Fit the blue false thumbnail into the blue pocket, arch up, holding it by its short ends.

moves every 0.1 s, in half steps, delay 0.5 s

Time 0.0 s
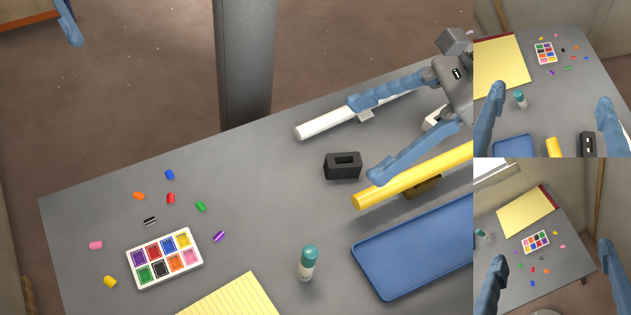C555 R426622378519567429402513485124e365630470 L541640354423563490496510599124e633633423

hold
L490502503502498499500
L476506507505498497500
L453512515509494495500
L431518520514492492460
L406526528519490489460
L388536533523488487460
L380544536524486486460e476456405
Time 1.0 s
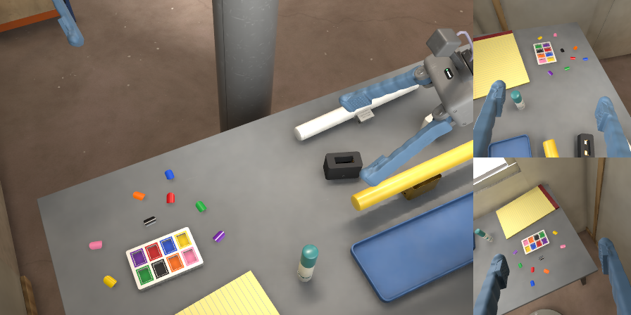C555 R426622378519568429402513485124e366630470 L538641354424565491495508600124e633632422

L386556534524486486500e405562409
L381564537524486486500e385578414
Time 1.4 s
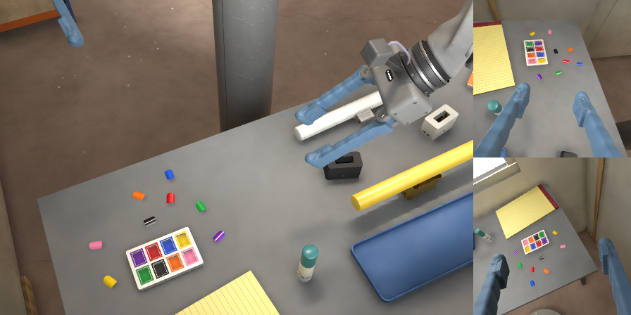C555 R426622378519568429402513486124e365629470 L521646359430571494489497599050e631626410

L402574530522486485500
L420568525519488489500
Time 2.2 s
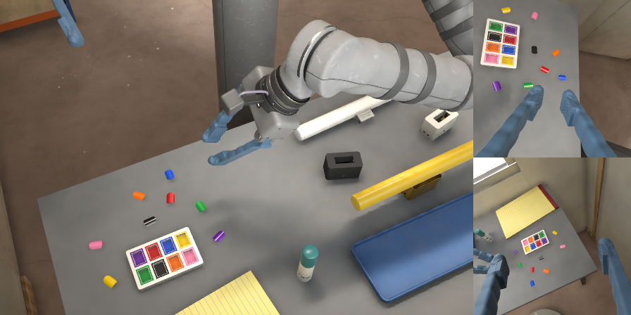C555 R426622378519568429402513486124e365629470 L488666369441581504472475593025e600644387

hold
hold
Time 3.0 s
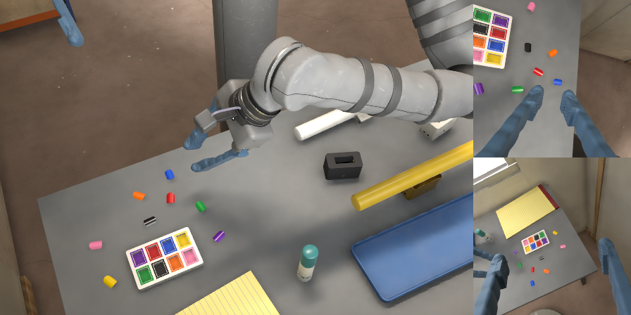C555 R426622378519567429402513485124e365630470 L480674372444583507467470589025e593648385

L454554521489500460500e387432430
L461560517489500460500e386432440
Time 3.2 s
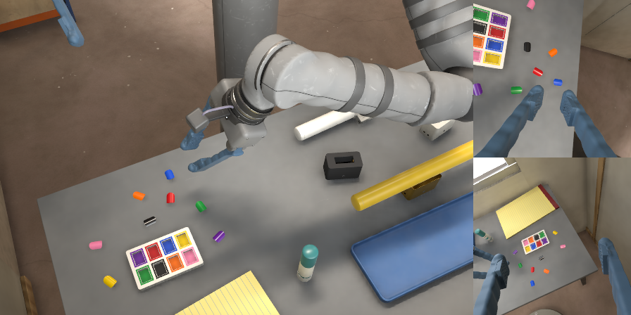C555 R426622378519568429402513485124e366630470 L478675373448585506465472590025e590648384

L471566514490500462500e393436453
L480568509490500466500e405444466
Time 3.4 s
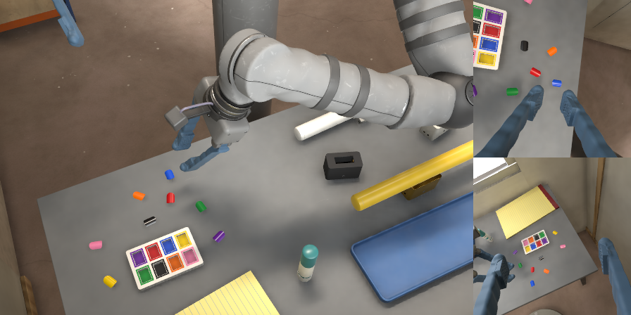C555 R426622378519568429402513486124e365630470 L475677374454589505463476590025e583647379

L490564506493500476500e433460478
L493556504e461474488
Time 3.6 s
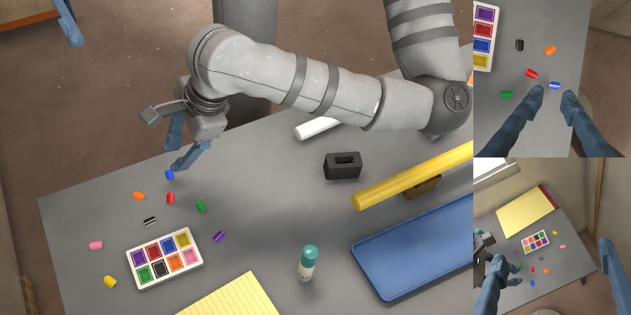C555 R426622378519568429402513486124e366629470 L470681376464593503461483591025e574643374

L497542502e483486494
L498530501e495490496
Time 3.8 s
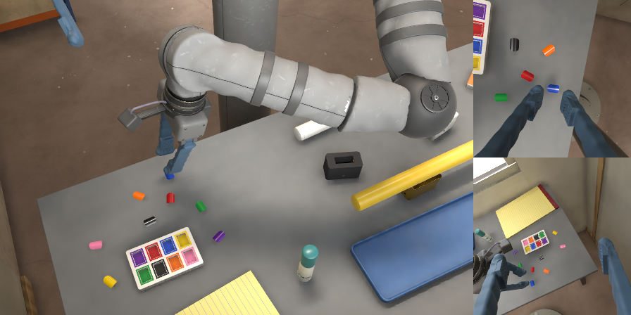C555 R426622378519568429402513486124e365629470 L466687378478597499460491591025e565638368

L498518501e498490497
L500510500e498490497
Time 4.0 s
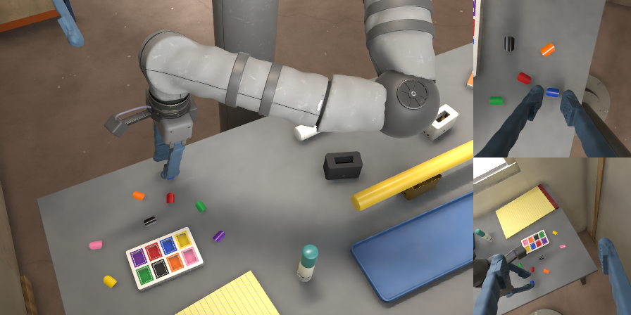C555 R426622378519568429402513486124e365629470 L465693379487599497459498591025e556633365

Le500492496
hold
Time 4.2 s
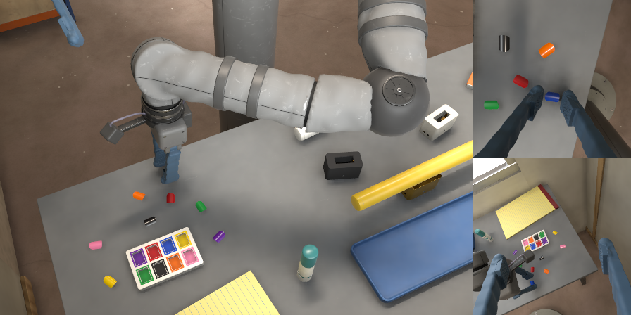C555 R426622378519568429402513485124e366629470 L464697379491599496459500591025e552631364

hold
hold
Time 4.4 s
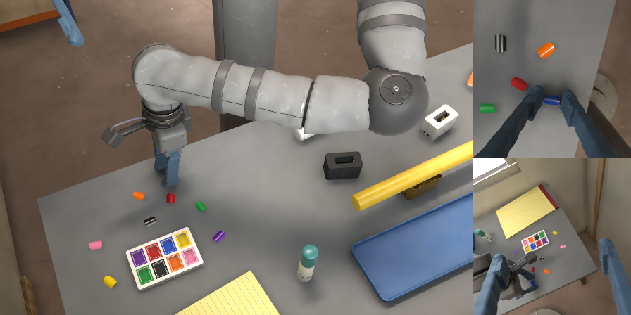C555 R426622378519568429402513485124e365630470 L464700379491599496459500591025e551630363

L500502500500500500494
hold
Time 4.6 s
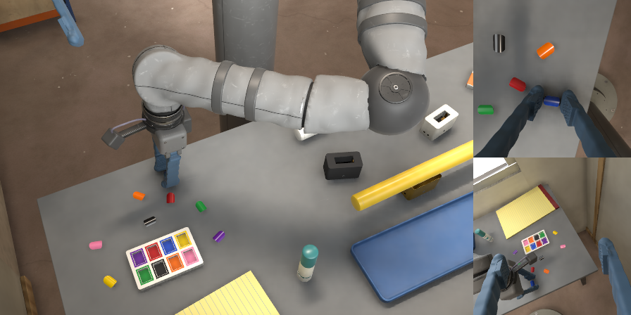C555 R426622378519568429402513485124e365630470 L464700379491599496459500591025e551629363

hold
hold
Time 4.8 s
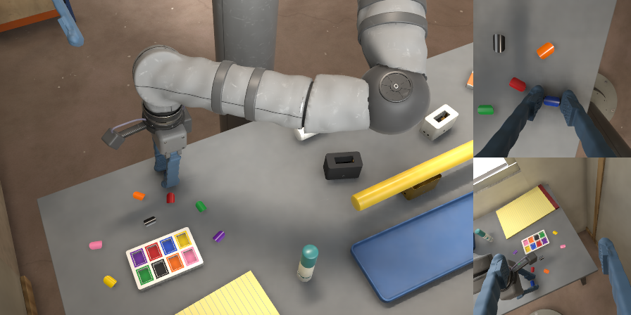C555 R426622379519567429402513485124e365630470 L464700379491599496459500591025e551628363

hold
L500498500
L500494500
